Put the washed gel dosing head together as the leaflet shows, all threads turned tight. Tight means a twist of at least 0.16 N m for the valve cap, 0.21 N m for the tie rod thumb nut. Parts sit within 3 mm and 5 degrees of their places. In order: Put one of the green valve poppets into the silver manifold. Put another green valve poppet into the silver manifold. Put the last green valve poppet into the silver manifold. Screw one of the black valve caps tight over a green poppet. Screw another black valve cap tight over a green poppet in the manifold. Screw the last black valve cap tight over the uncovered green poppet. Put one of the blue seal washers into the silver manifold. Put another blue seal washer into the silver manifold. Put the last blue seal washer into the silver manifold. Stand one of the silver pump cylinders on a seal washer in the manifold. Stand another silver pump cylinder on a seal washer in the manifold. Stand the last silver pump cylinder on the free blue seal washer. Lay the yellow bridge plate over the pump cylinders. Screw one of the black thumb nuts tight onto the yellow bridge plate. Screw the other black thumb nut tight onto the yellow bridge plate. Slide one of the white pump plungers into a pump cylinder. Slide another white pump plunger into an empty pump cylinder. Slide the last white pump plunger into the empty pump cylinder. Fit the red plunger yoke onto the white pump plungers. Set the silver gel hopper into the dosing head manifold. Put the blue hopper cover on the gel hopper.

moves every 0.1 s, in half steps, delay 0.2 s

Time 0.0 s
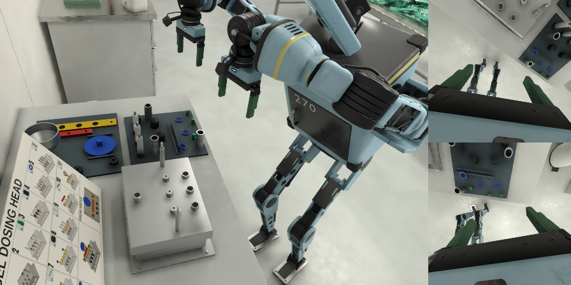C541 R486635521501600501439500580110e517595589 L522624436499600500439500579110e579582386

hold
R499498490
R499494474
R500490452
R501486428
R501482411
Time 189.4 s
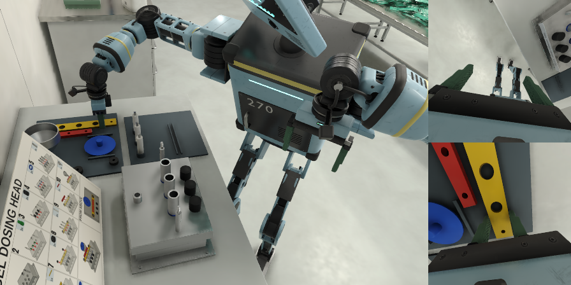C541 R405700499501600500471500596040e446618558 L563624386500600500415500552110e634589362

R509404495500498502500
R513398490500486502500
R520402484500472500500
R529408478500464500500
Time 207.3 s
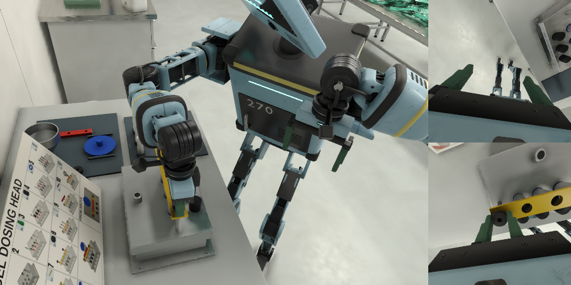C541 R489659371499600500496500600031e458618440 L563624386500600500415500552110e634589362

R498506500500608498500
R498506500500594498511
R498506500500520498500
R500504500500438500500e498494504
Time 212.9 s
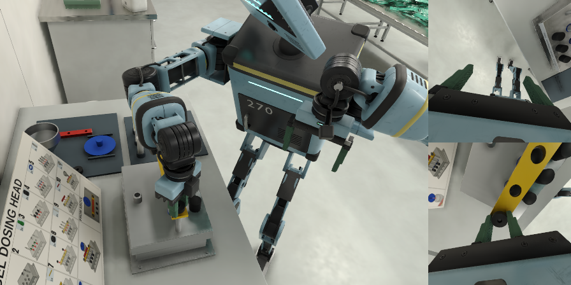C541 R489660371499600500572501570030e457618440 L563624386500600500415500552110e634589362

hold
hold
R498500500500454498511
R498500500500406498500e498492504
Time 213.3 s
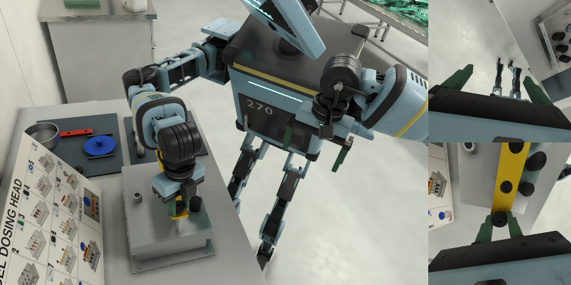C541 R489660371499600500575501566030e457619440 L563624386500600500415500552110e634590362

R500500500500388500500
R502500500498388500500
R502500500498388500500
R500500500498386500500e498494502
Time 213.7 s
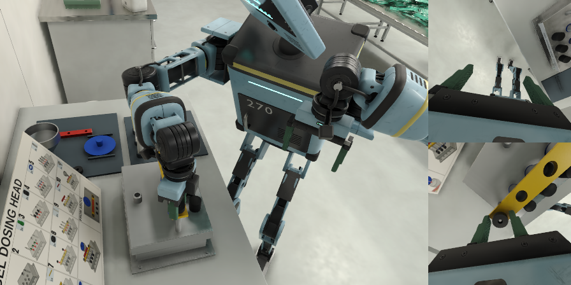C541 R488660371500600500510500600041e457618440 L563624386500600500415500552110e634589362

R500500500500386500500
R500500500500388502500
R500500500498388502500
R500500500498386500500e498496502
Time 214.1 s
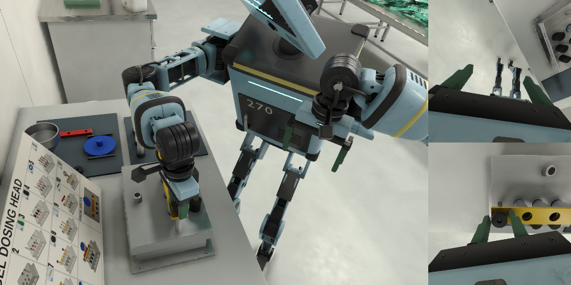C541 R488660371500600500433500574041e457617440 L563624386500600500415500552110e634589362

R500500500498386500500
R500500500498386502500
R500500500500388502500e502496498
R500500500500388502500
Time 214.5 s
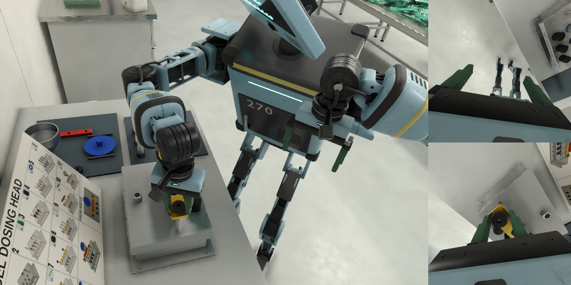C541 R488660371500600500401500489041e457617441 L563624386500600500415500552110e634590362

R500500500498386500500
R500500500498386500500e498496502
R500500500498386502500
R500500500500388502500
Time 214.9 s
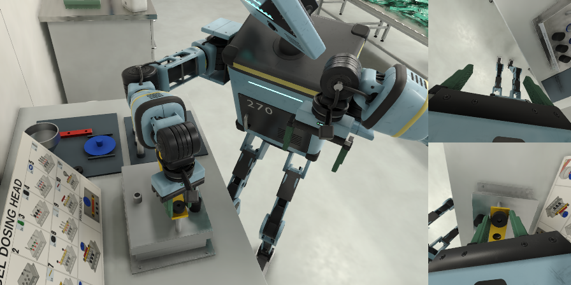C541 R488660371500600500434500425041e457617441 L563624386500600500415500552110e634590362

R500500500500388500500
R500500500498388500500e498496502
R500500500498388500500
R500500500498388502500
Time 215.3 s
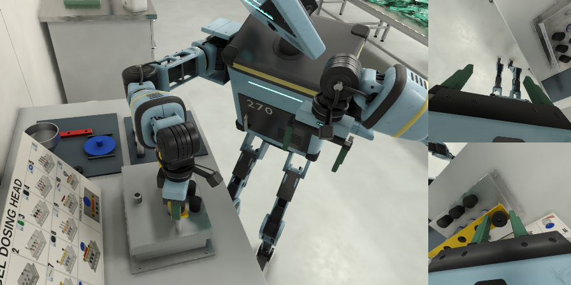C541 R488660371500600500511500401041e457616441 L563624386500600500415500552110e634590362

R500500500498386502500
R500500500498386502500e500494500
R500500500500388500500
R500500500500402500480
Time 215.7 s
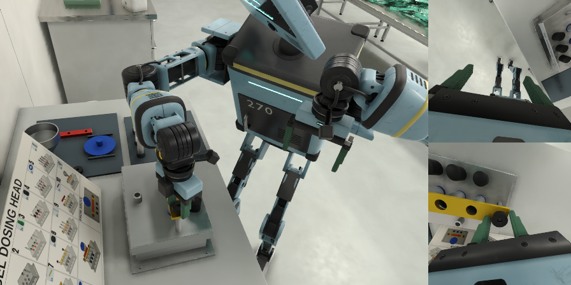C541 R488660371500600500587500451041e457616441 L563624386500600500415500552110e634589362

R500502500500480500500
R500500500500564500500e498496502
R498500500500604500500
R500500500502612500500
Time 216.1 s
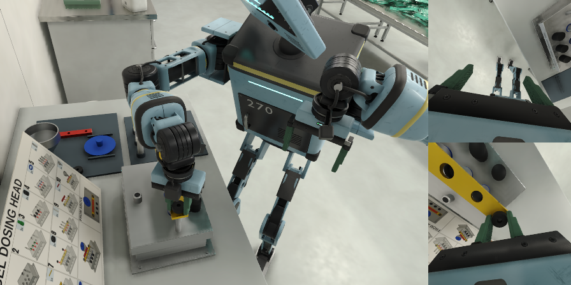C541 R488660371500600500585500447030e457616441 L563624386500600500415500552110e634589362

R500500500502614498500
R500500500502614498500e500498500
R500500500502614498500
R500500500502612498500
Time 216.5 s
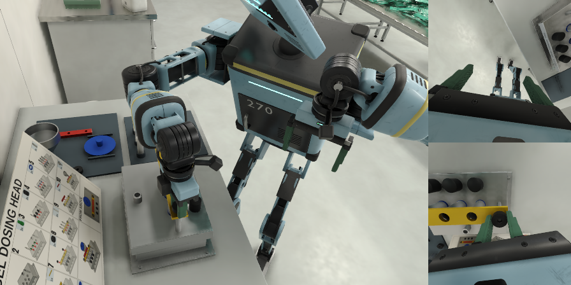C541 R488660371500600500528500404030e457616441 L563624386500600500415500552110e634589362

R500500500502614498500
R500500500502612498500e500498500
R500500500502612498500
R500500500502614496500
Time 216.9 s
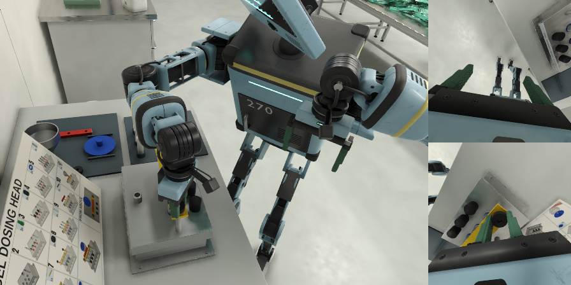C541 R488660371499600499439499421030e457616441 L563624386500600500415500552110e634590362

R500500500502614496500
R500500500502612496500e500498502
R500500500502612496500
R498500500502612496500
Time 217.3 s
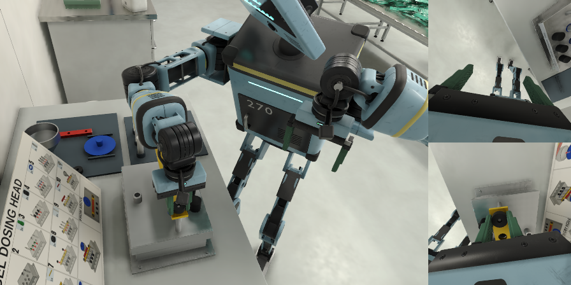C541 R488660371498600500400498492030e457617441 L563624386500600500415500552110e634589362

R498500500501614496500
R498500500501614496500e498502502
R498500500501614496500
R498500500501614496500
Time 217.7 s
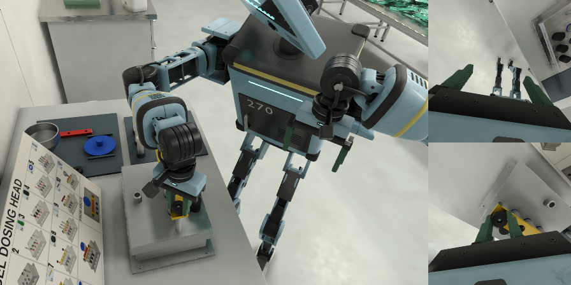C541 R489660371499600500420499560030e457617440 L563624386500600500415500552110e634589362

R498500500500614498500
R498500500500614498500e498500502
R498500500500614498500
R498500500500614498500
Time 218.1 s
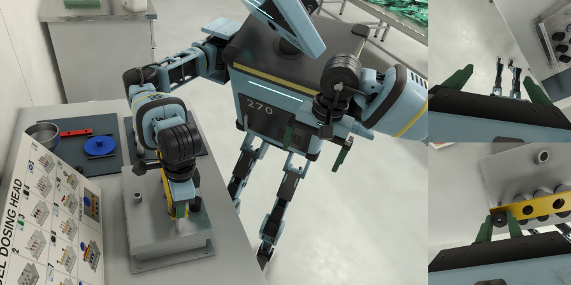C541 R489660371499600500503500600030e458618440 L563624386500600500415500552110e634589362

R498500500500612498500e498502502
R498500500500596498511
R498500502500520498500
R498500502500438498500
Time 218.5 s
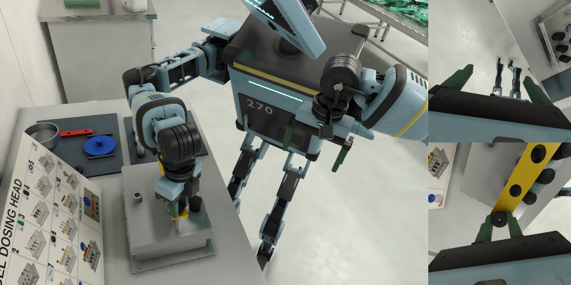C541 R488660371499600500565501576034e457618440 L563624386500600500415500552110e634589362

R500500500500396500500e500496500
R502500500498388500500
R502500500498386500500
R500500500498386500500e500492498
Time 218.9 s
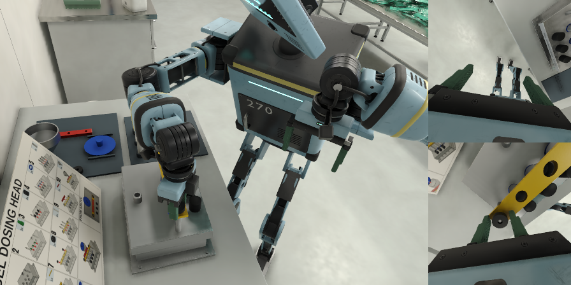C541 R488660371500600500500500600041e457618441 L563624386500600500415500552110e634589362

R500500500498386502500
R500498500498388502500
R500500500500388500500
R500500498500386500500e502496498
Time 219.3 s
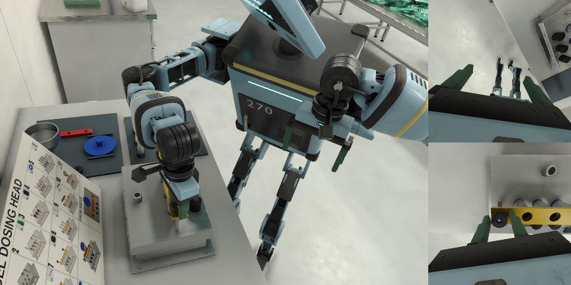C541 R488660371500600500433500574041e457617441 L563624386500600500415500552110e634589362

R500500500498386502500
R500500500498388502500
R500500500498388500500e500496500
R500500500500388500500
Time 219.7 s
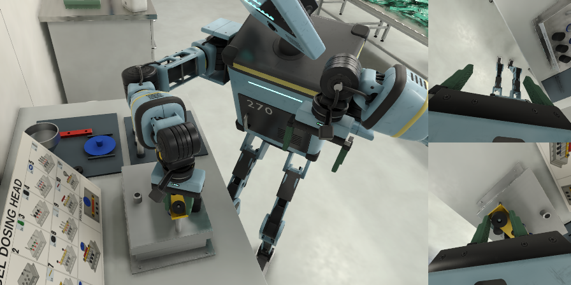C541 R488661371500600500401500489041e457617441 L563624386500600500415500552110e634590362

R500500500498386502500
R500502500498388500500
R500500500498388500500e498494502
R500500500500388502500
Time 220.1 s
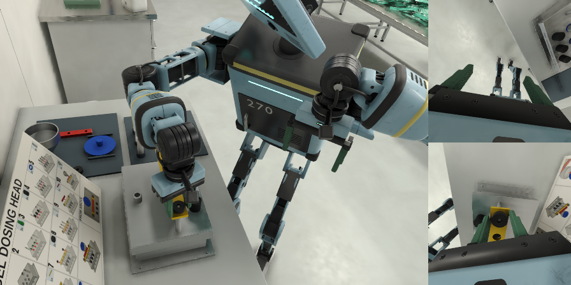C541 R488661371500600500434500425041e457617441 L563624386500600500415500552110e634589362

R500498500498386502500
R500500500498386500500
R500500500498388500500e500496498
R500500500498388502500
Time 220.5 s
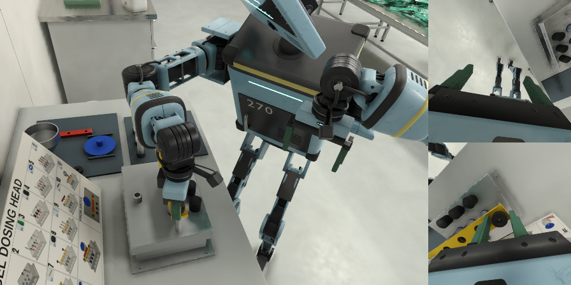C541 R488661371500600500522500402041e457617441 L563624386500600500415500552110e634589362

R500500500498388502500
R500502500500388502500
R500500500500388500500e500494502
R500500500498394500500
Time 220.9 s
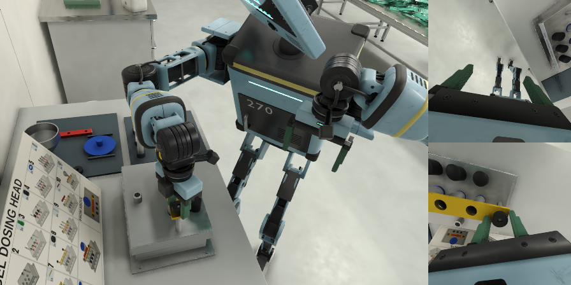C541 R488661371500600500581500441041e457617441 L563624386500600500415500552110e634589362

R498498500498432500500
R500500500
hold
hold
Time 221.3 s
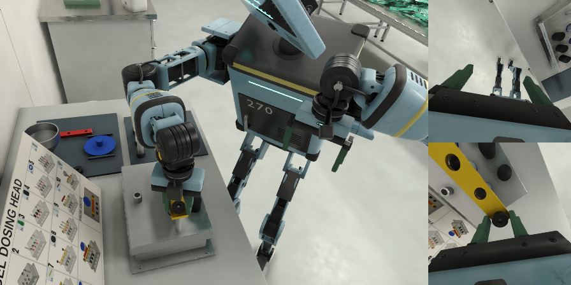C541 R488660371500600500599500488041e457616441 L563624386500600500415500552110e634589362

R500500500500546500480
R500500500502592500500
R500500500502612500500e500498502
R500500500502612500500
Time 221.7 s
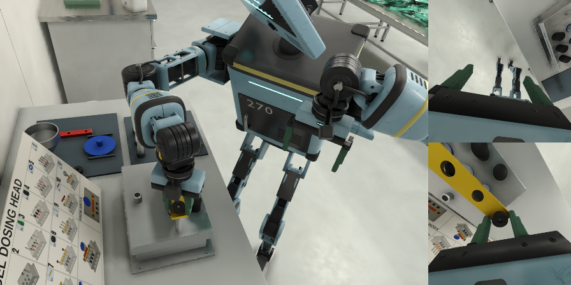C541 R488660371500600500590500457041e457616441 L563624386500600500415500552110e634589362

R500500500502612500500
R500502500502614498500e500500500
R500502500502614498500
R500502500502612498500
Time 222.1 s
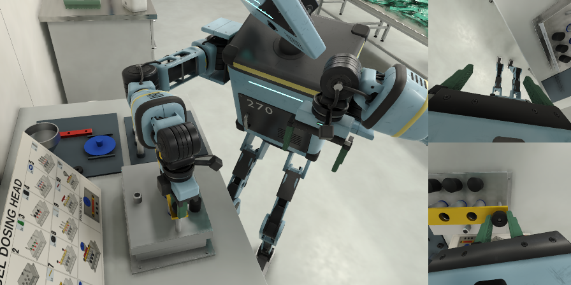C541 R488660371500600500528500404031e457616441 L563624386500600500415500552110e634589362

R500502500502612500500
R500502500502612498500e500498500
R500502500502614498500
R500502500502614498500
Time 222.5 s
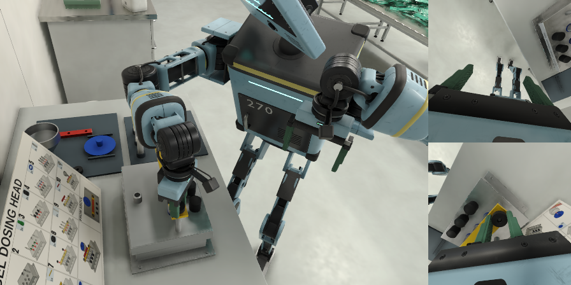C541 R488660371499600499448499415031e457617441 L563624386500600500415500552110e634589362

R500502500502614496500
R500502500502612496500e500500500
R500502500502614496500
R498502500502614496500
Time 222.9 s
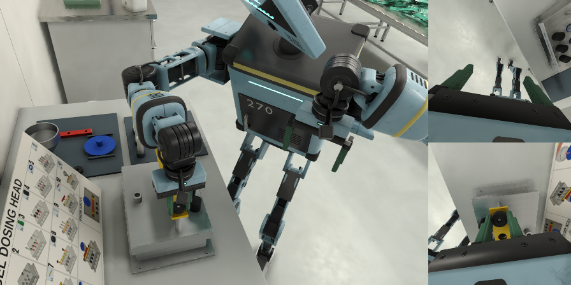C541 R488660371499600499402499481031e457617441 L563624386500600500415500552110e634589362

R498502500502614496500
R498502500501614496500e498502502
R498502500501614496500
R498502500501614496500
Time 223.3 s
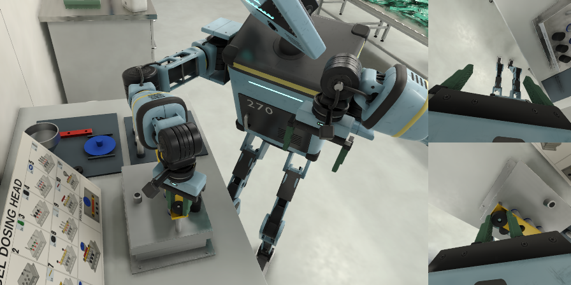C541 R489660371499600500427499569031e457617440 L563624386500600500415500552110e634589362

R498502500500612498500e498502502
R498502500500612498500
R498502500500614498500
R498502500500614498500
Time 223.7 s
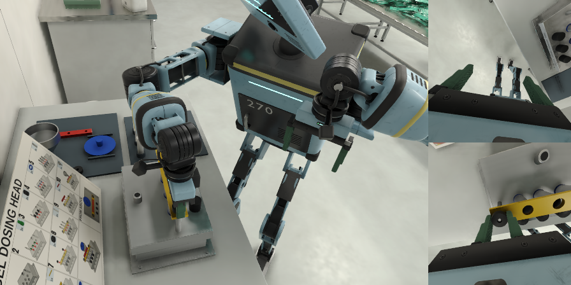C541 R489661371500600500502500600031e457618440 L563624386500600500415500552110e634589362

R498502500502614498500e500502500
R498502502502598498510
R498502502502520498500
R498502500500438500500
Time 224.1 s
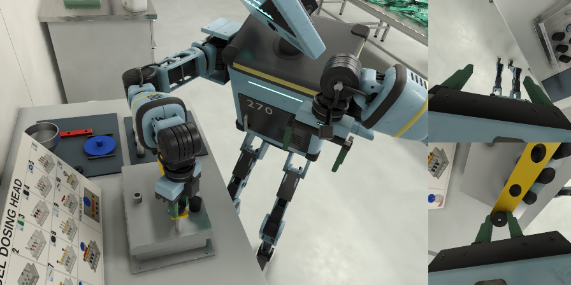C541 R489661371499600500566501575033e457618440 L563624386500600500415500552110e634590362

R500500500498396500500e500494498
R502500500500386500500
R500500500500388500500
R500500500498388500500e498496502
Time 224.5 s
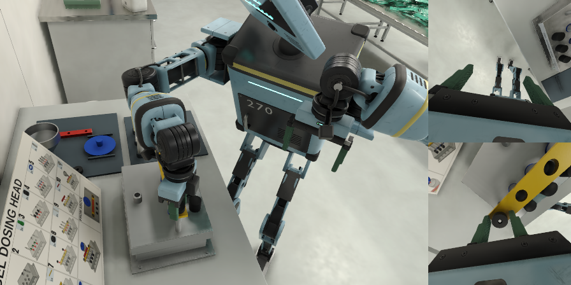C541 R488661371500600500510500599041e457618441 L563624386500600500415500552110e634589362

R500500500498388500500
R500500500498388502500
R500500500498388502500
R500500500498388500500e500496498
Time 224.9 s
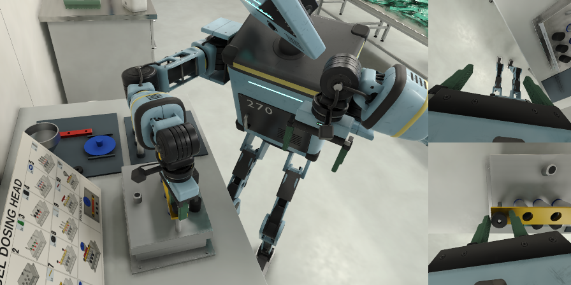C541 R488661371500600500434500575041e457618441 L563624386500600500415500552110e634589362

R500500500500388500500
R498500500500388502500
R500500500498388502500e500494498
R500500500498388500500
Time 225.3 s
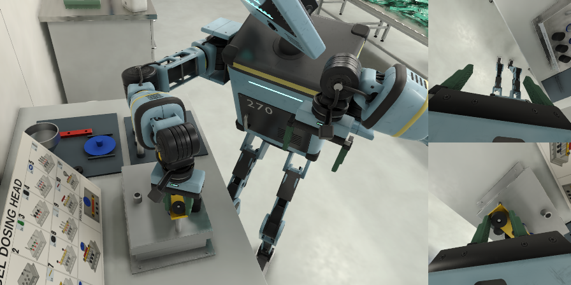C541 R488661371500600500400500501041e457618441 L563624386500600500415500552110e634589362

R500498500498388500500
R500500500500388500500e500496502
R500500500498388502500
R500500500498388502500
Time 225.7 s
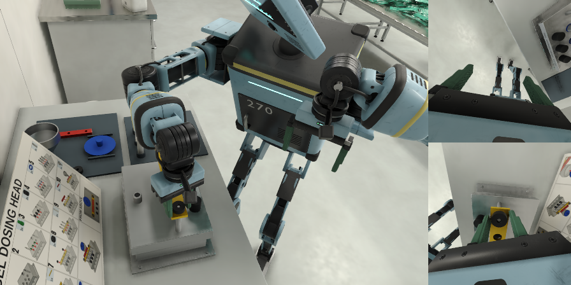C541 R488661371500600500431500427041e457617441 L563624386500600500415500552110e634589362

R500500500498388500500
R500500500500388500500e500496502
R500500500500386502500
R502500500498388502500
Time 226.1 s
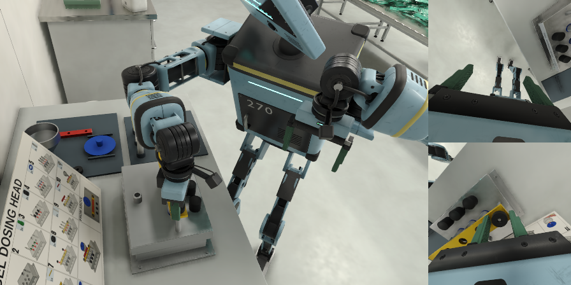C541 R488661371500600500518500402041e457617441 L563624386500600500415500552110e634589362

R502502500498388500500e498498504
R500500500498388500500
R498500500498386502500
R500502500498402502481
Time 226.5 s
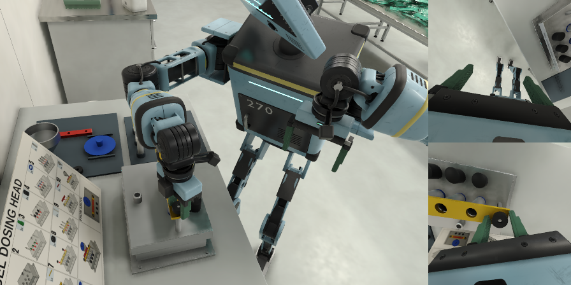C541 R488661371500600500585500447041e457616441 L563624386500600500415500552110e634589362

R500500500500476500500
R498500500502558500500e500494502
R498500500502598498500
R498500500502606498500
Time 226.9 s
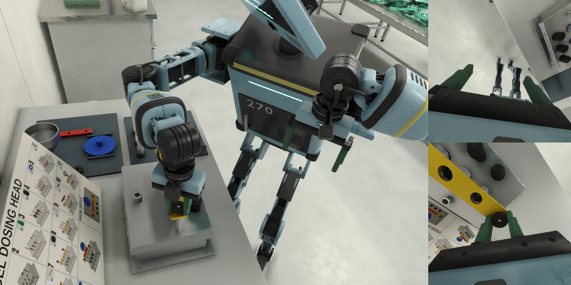C541 R489661371500600500590500456031e457616441 L563624386500600500415500552110e634589362

R498500500502606498500
R498500500502606500500e500498502
R498500500502606498500
R498500500502606498500
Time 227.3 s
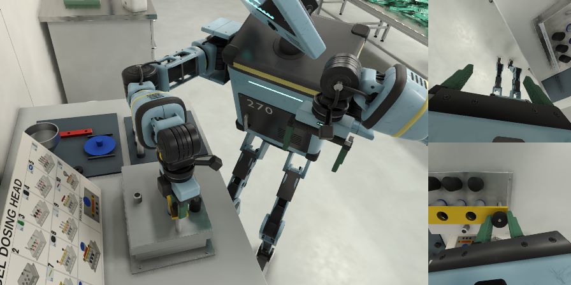C541 R488661371500600500533500406031e457616441 L563624386500600500415500552110e634589362

R498500500502604498500
R498500500502604498500e500498500
R498500500502604498500
R498500500504606499500
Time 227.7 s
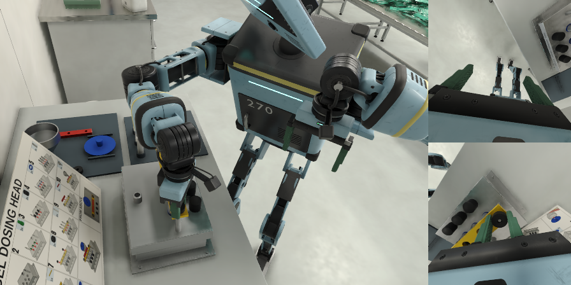C541 R488661371500600499458499409031e457617441 L563624386500600500415500552110e634589362

R500500500504606499500
R500500500502604498500e500498500
R498500500502604498500
R498500500502606496500
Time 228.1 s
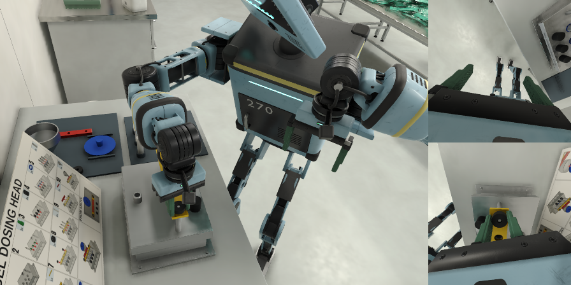C541 R488661371499600499406499465031e457617441 L563624386500600500415500552110e634589362

R498500500502604496500
R498500500501606496500e498500502
R498500500501606496500
R498500500501604496500
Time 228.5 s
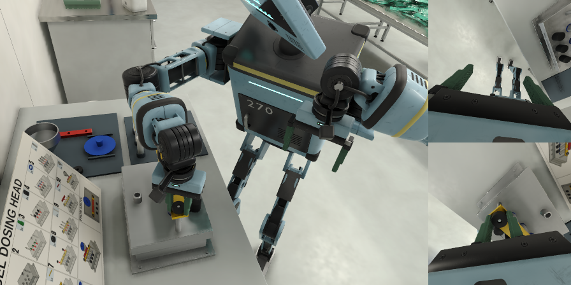C541 R488661371499600500409499541031e457617441 L563624386500600500415500552110e634589362

R498500500500604498500
R498500500500606498500e498500502
R498502500500606498500
R500502500500602498500
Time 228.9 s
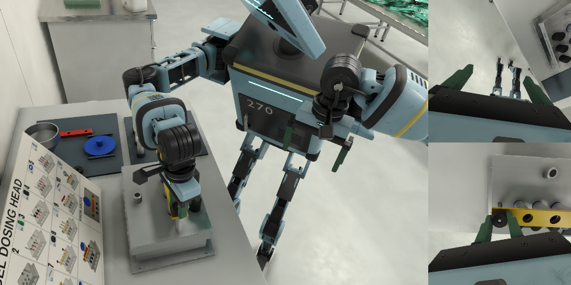C541 R488661371499600500464500593031e457618440 L563624386500600500415500552110e634589362

R500502500500586498500
R500502500500570498500
R500502500500562498500e498498502
R500502500500556498500
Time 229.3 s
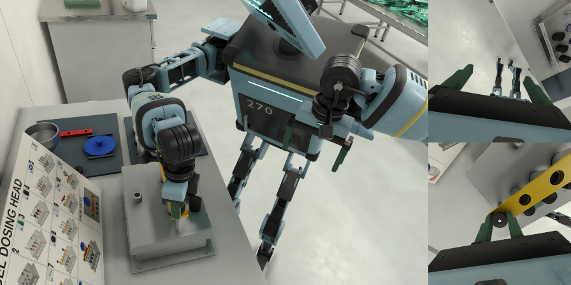C541 R488661371499600500527500596031e457619440 L563624386500600500415500552110e634589362

R500502500502536498500
R500502500500514498500
hold
hold
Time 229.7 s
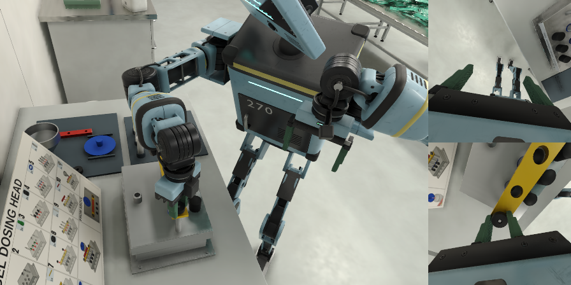C541 R488661371499600500552501586031e457618441 L563624386500600500415500552110e634590362

R500502500500476498510
R500502500500450500500
R500502500500440500500
R498502500500448500481
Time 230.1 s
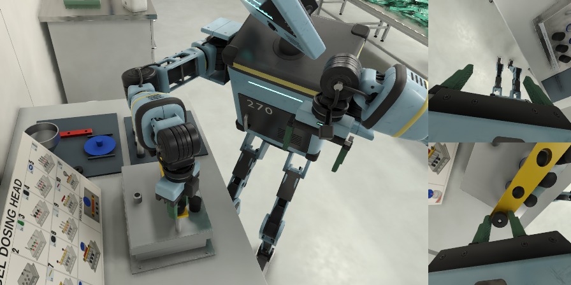C541 R489661371500600500531500595041e457619441 L563624386500600500415500552110e634590362

R498502500500490500500
R500502500500534500500e500496500
R500502500500554500500
R500502500500554500500
